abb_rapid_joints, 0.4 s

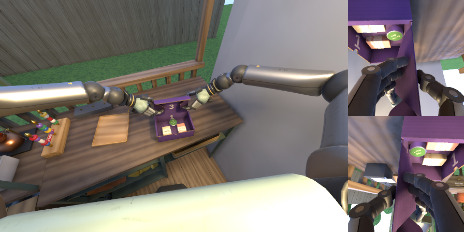R joints 95 53 -112 96 -31 32 -44, 575 -134 158, 5 75 -66, -99 -7 -16, 14, tips 0 -21 144, 23 4 146, 0 11 146, -23 22 145. L joints 98 44 -118 106 -19 12 -24, 562 26 159, 16 -74 -66, 99 8 15, 17, tips 0 22 144, 23 -5 146, 0 -13 145, -23 -24 145. Torso joints 762. Base. Head -7 53. Camera 129 -10 658, 59 -7 -80, -12 -99 0
T_ROB_R: MoveAbsJ [94.8,53.1,-112.3,95.9,-31.5,31.7,-43.5], vmax, fine, tool0;
T_ROB_R: g_MoveTo 13.8;
T_ROB_R: Set_thumb [0.0,-20.6,143.9];
T_ROB_R: Set_index [23.0,4.5,146.3];
T_ROB_R: Set_middle [0.0,10.9,145.8];
T_ROB_R: Set_ring [-23.0,22.2,145.4];
T_ROB_L: MoveAbsJ [97.8,44.2,-117.9,106.0,-19.3,12.5,-23.6], vmax, fine, tool0;
T_ROB_L: g_MoveTo 17.2;
T_ROB_L: Set_thumb [0.0,21.9,143.6];
T_ROB_L: Set_index [23.0,-5.4,146.2];
T_ROB_L: Set_middle [0.0,-13.0,145.4];
T_ROB_L: Set_ring [-23.0,-24.3,145.3];
Set_torso [762.0];
Set_base [0.0,0.0,0.0];
Set_head [-7.2,53.0];

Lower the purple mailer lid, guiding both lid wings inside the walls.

T_ROB_R: MoveAbsJ [94.8,53.2,-112.3,95.9,-31.4,31.7,-43.6], vmax, fine, tool0;
T_ROB_R: g_MoveTo 0.4;
T_ROB_R: Set_thumb [0.0,-8.5,140.5];
T_ROB_R: Set_index [23.0,-8.0,141.9];
T_ROB_R: Set_middle [0.0,4.0,144.5];
T_ROB_R: Set_ring [-23.0,16.9,144.7];
T_ROB_L: MoveAbsJ [97.8,44.3,-117.9,106.0,-19.2,12.4,-23.7], vmax, fine, tool0;
T_ROB_L: g_MoveTo 0.2;
T_ROB_L: Set_thumb [0.0,9.6,139.7];
T_ROB_L: Set_index [23.0,7.0,142.0];
T_ROB_L: Set_middle [0.0,-6.7,144.1];
T_ROB_L: Set_ring [-23.0,-17.8,144.6];
Set_base [0.0,0.1,0.0];
Set_head [-7.3,53.1];
